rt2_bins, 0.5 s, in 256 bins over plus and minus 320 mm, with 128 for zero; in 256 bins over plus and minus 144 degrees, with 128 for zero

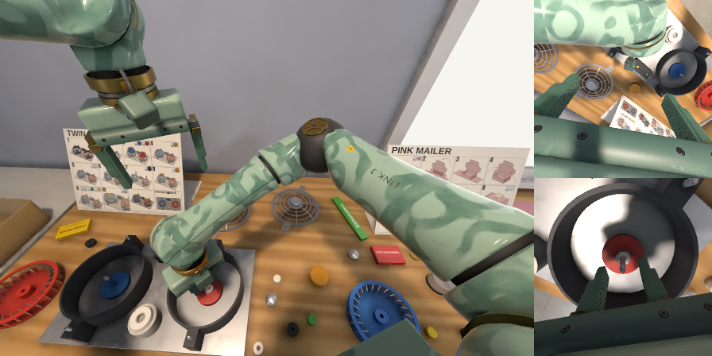R 357 57 878, 0 0 -100, 38 -93 0, 41. L 433 50 1176, 0 0 -100, -6 100 0, 110. Base. Camera 143 -28 1384, 70 -25 -67, -34 -94 0

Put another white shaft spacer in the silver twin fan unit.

0 128 114 148 128 128 125 161 137 129 113 128 128 131 0 128 128 128
